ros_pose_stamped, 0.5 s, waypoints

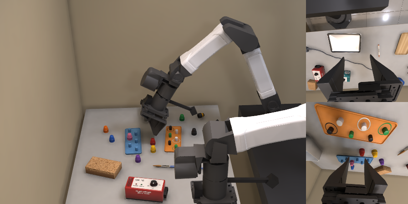R 488 -291 55, 49 1 -87, -2 100 0, 44. L 306 302 190, 1 0 -100, -2 100 0, 75. Camera 469 1142 1044, 2 -85 -52, -100 0 -4
right_pose: {position: {x: 0.4876, y: -0.2910, z: 0.0548}, orientation: {x: -0.013, y: 0.967, z: 0.001, w: 0.255}}
right_gripper: {position: 0.0440}
left_pose: {position: {x: 0.3057, y: 0.3016, z: 0.1899}, orientation: {x: -0.010, y: 1.000, z: 0.002, w: 0.003}}
left_gripper: {position: 0.0750}

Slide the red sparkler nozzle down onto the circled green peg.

right_pose: {position: {x: 0.4870, y: -0.2778, z: 0.0513}, orientation: {x: -0.021, y: 0.966, z: 0.003, w: 0.258}}
left_pose: {position: {x: 0.3056, y: 0.3018, z: 0.1899}, orientation: {x: -0.010, y: 1.000, z: 0.002, w: 0.003}}
